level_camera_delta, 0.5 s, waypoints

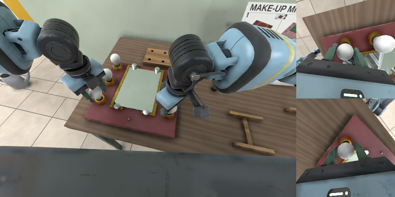R 78 353 176, 0 100 0, -77 0 -64, 53. L -195 354 239, -1 100 0, 61 0 79, 52. Base. Camera 1228, 0 85 52, 100 0 0

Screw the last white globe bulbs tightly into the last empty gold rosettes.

R500500501500533500488 L499501500500533500489 B500500500
